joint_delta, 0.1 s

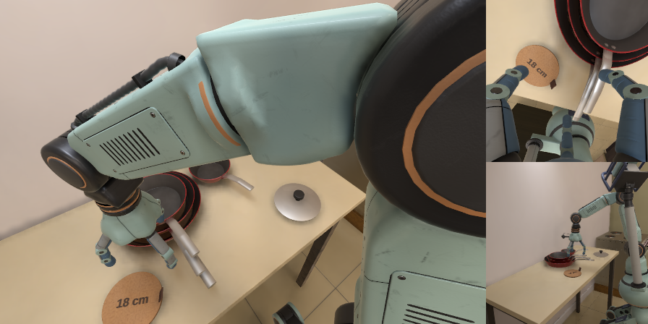R joints -31 -1 111 -7 59 134, 332 193 133, 1 0 -100, -17 -99 -1, 115, tips 0 -73 147, 54 31 146, -54 31 146. Torso joints 166. Base. Camera 47 162 571, 59 -42 -69, -58 -81 0

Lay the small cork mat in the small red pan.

R446466557492485670479t500510500i489494500m511494500 B500500500
